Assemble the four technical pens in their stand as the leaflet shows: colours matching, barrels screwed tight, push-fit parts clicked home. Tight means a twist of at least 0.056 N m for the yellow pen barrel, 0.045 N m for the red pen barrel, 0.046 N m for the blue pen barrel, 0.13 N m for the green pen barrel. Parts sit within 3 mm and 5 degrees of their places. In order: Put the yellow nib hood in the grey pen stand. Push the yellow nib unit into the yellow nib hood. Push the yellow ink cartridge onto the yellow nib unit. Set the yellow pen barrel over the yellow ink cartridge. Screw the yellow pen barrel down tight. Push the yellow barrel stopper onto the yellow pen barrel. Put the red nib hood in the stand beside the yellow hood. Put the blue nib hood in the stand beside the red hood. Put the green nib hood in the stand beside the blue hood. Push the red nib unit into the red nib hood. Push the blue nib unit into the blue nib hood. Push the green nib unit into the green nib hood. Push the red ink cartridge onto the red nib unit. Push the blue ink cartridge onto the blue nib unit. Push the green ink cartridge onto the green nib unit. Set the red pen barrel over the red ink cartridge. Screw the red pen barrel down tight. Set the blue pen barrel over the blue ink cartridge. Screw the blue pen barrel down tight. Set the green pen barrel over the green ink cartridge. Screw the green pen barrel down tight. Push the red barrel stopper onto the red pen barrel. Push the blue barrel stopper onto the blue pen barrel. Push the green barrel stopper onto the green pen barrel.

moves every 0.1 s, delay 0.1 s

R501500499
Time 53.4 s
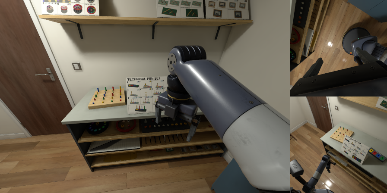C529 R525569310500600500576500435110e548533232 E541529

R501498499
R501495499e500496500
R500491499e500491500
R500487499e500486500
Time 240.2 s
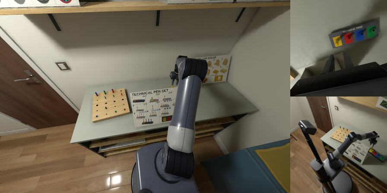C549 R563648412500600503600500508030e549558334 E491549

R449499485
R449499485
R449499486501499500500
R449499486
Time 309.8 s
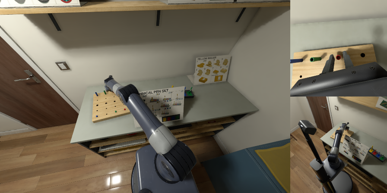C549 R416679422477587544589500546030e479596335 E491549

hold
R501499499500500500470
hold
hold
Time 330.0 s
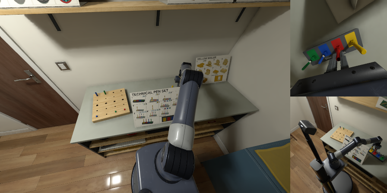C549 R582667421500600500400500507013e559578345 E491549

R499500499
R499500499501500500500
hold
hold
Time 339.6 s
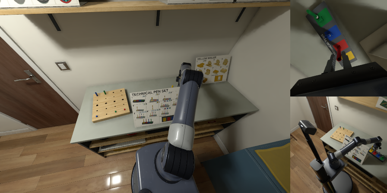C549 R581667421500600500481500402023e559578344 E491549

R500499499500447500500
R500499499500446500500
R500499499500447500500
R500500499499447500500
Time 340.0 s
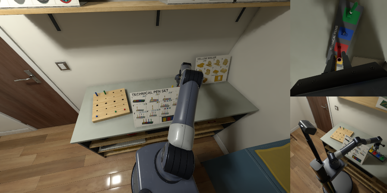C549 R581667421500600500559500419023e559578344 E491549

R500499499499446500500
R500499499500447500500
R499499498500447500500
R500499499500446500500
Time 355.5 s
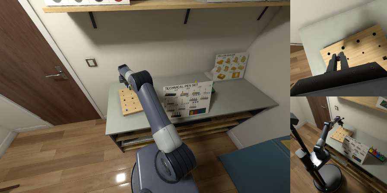C549 R458662426494595531599500517013e496576338 E491549

R552497498499502500500
R553497498
R554497498500501499500
R553497499
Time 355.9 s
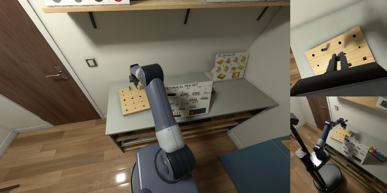C549 R481661426495595530599501515013e508567337 E491549

R552498499500501500500
R551498498500502500500
R548497498
R543498498500501500500
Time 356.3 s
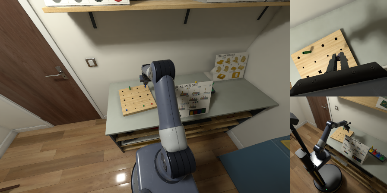C549 R500660426495595531599500514013e519561336 E491549

R531498499
R518499499
R508499499
R503499499
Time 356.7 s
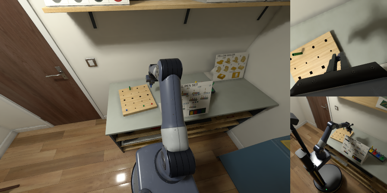C549 R515660426496595531599500513013e526559336 E491549

hold
hold
B500497500
B500489500
B500477500
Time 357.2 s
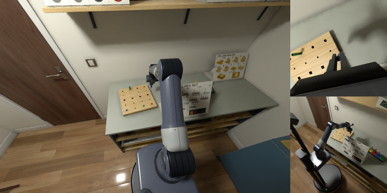C549 R515660426496595531599500513013e527559336 E491549

B501465500
B501455499
B501447499
B501441500
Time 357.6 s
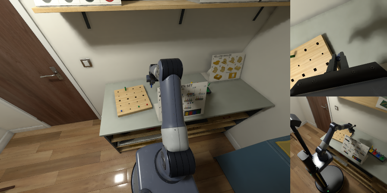C549 R515660426496595531599500513013e530559337 E491549

B501438500
B501437499
B501438499
B501441500
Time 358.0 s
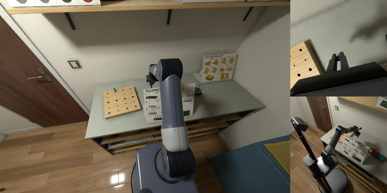C549 R515660426496595531599500513013e526559336 E491549

B501447500
B501455499
B500466499
B500477500
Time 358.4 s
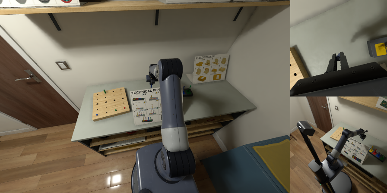C549 R515660426496595531599501513013e528559336 E491549

B500489500
hold
hold
hold
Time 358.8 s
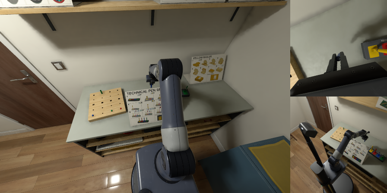C549 R515660426496595531599501513013e526559336 E491549

hold
R502489499
R504479499
R509473499
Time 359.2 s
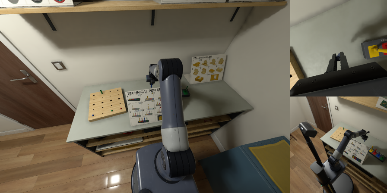C549 R515658426496595531599500513013e526558335 E491549

R515473499
R524475499500501500500
R534480499
R542487499
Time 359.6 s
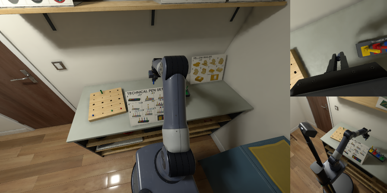C549 R522647426496595531599500512013e530553332 E491549

R547493499500501500500
R549497498
R550499498500501499500
R550500499500502499500
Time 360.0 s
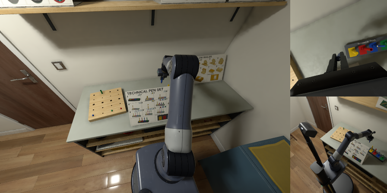C549 R541644426496595531599501511013e539552330 E491549

R551500499
R550499498500501500500
R550499498500501500500
R549501499
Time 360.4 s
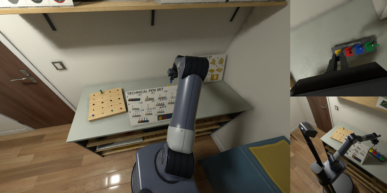C549 R563644426497595531600500509013e549555331 E491549

R546505499500501500500
R540509499500502500500
R532513499
R519514499
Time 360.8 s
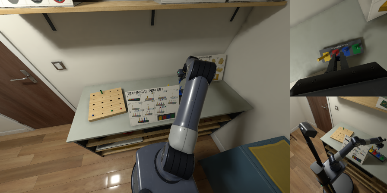C549 R581645426497595531600501508013e559560333 E491549

R509511499
R502506499
hold
hold
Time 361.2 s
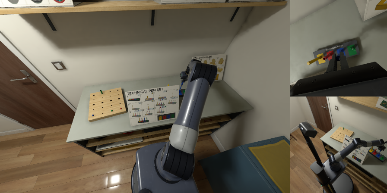C549 R589651426497595531600500507013e562564335 E491549

hold
hold
hold
R499499499
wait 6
R500502498502500500500
R500505497503500500500
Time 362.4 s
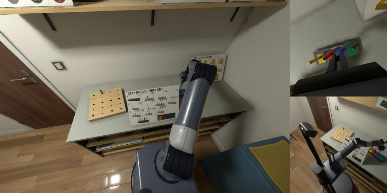C549 R589651426498595531600500507013e562563335 E491549

R501506498
R501507499
R500512499
R500516499
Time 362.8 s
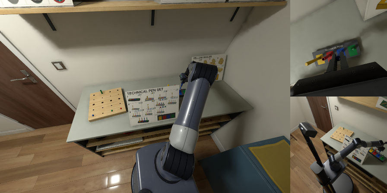C549 R589654426497594533600500507013e562563334 E491549

R500518499
R500518499
R500514499
R499511499
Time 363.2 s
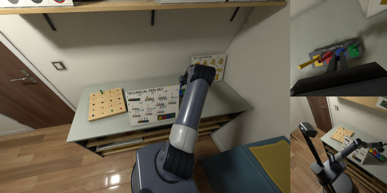C549 R589662426498594533600500507013e563567337 E491549

R499506499
R500504499
hold
R500500499
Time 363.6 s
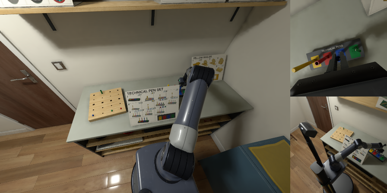C549 R589666426498594533600500507013e563569338 E491549

hold
hold
R500499499500500500510
hold
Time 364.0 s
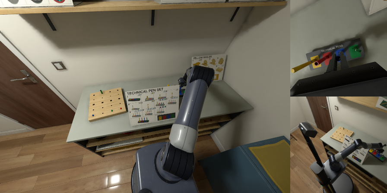C549 R589666426498594533600500507013e563569338 E491549

hold
hold
R499499498497497499500
R499499498491492499500
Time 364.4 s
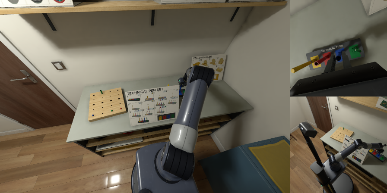C549 R589666426498594533600500507023e563569338 E491549

R500499498487489498500
R500500498486489497500
R499499498486488497500
R500499498486488496500
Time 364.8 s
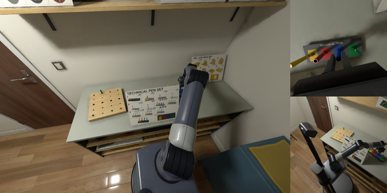C549 R589666425497599513597500524023e563576342 E491549

R501499498489491497500
hold
R500499499499499500500
hold
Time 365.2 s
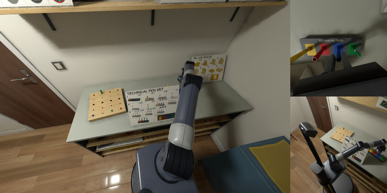C549 R589666425500600500594500534023e563586347 E491549

R499499499500500500477
hold
hold
hold
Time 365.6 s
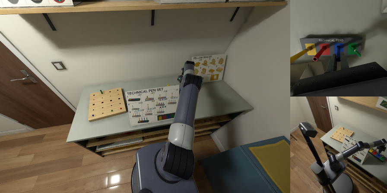C549 R589666425500600500594500534013e562587347 E491549

R500500499500504500500
R500500499500512500500
R500500499500524500500
R500500499500538500500
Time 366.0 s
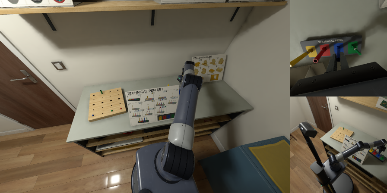C549 R589666425500600500598500521013e563587347 E491549

R500500499500547500500
R500500499501550500500
R500500499501550500500
R500500499500550500500
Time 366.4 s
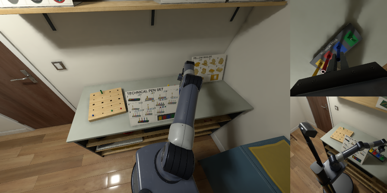C549 R589666425500600500588500452013e563587347 E491549

R500500499500550500500
R500500499501551500500
R500500499501551500500
R500500499501551500500
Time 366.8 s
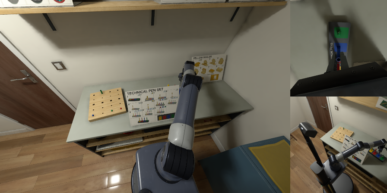C549 R589666425500600500530500405013e563587347 E491549

R500500499501550500500
R500500499501550500500
R500500500500550500500
R500500500500551500500
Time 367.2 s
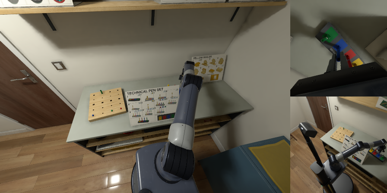C549 R589666425500600500455500410013e563587347 E491549

R500500499501551500500
R500500499501550500500
R500500500501550500500
R500500500501551500500
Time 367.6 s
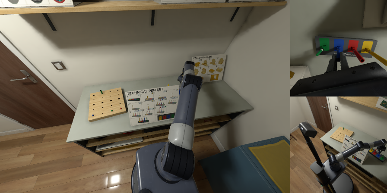C549 R589666425500600500406499467013e563587347 E491549

R500500499501539499500
R500500500501518499500
hold
R500500500500500500500
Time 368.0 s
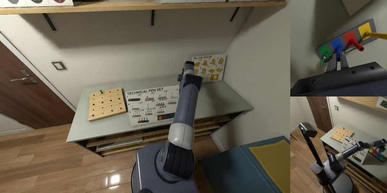C549 R589666425500600500401500512013e562587347 E491549

hold
hold
R500500499501500500510
hold
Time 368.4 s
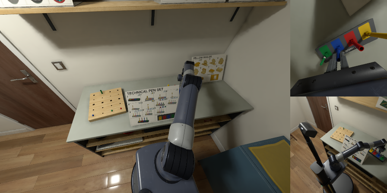C549 R589666425500600500401500512013e562588347 E491549

hold
hold
R500498499500488500500
R500498499500467500500
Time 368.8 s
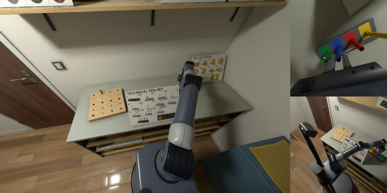C549 R589667425500600500401500510023e562587347 E491549

R500499499500453500500
R500499499500449499500
R500499499500449499500
R499499499500449500500
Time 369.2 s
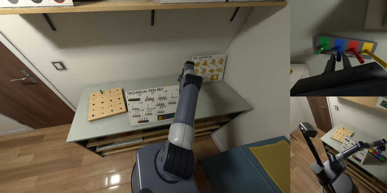C549 R589667425500600500417500444023e562587347 E491549

R500499499499449500500
R500499499499449500500
R499499499500448500500
R500499499500448500500
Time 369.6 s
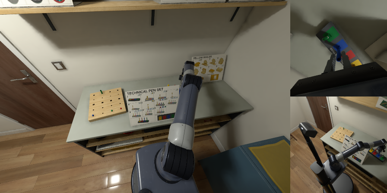C549 R589667425500600500481500402023e562587347 E491549

R500499499500449500500
R500500499499450500500
R500499499499449500500
R499499499500449500500
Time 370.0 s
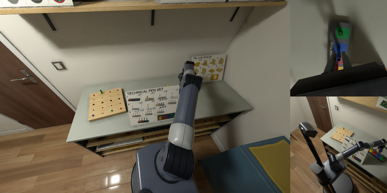C549 R589667425500600500555500417023e562587347 E491549

R500499499500449500500
R500499499500449500500
R500500499500448500500
R499499499500449499500
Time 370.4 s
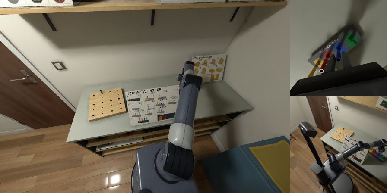C549 R589667425500600500598500480023e563587347 E491549

R499499499500449499500
R500499499499449500500
R500499499499449500500
R500499499500448500500
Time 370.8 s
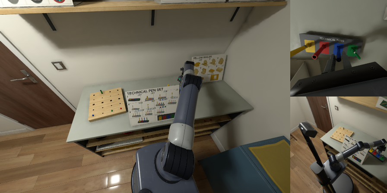C549 R589667425500600500584500554023e562587347 E491549

R500499499500448500500
R500499499500449500500
R500499499500450500500
R500499499500450499500
